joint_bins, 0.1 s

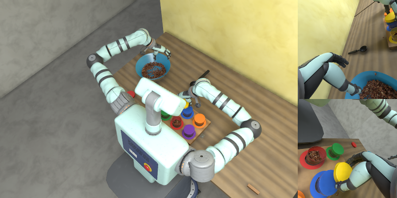R joints 84 30 -61 109 116 -80 3, 354 86 113, -1 -1 -100, -36 93 -1, 53, tips 13 7 105, 18 73 105, 3 73 105. L joints 37 97 -17 106 134 -71 -4, 479 364 182, 0 0 -100, -71 71 0, 67, tips 13 1 105, 18 -80 105, 4 -79 105. Torso joints 194. Base. Camera -184 -394 1292, 31 46 -83, 70 -70 -13

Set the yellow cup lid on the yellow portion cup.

131 117 126 117 125 129 126 123 128 128 128 128 128 128 128 128 128 128 128 128 128 128 128 128 212 128 128 128 128 128 128 128 128 128 128 128 128 128
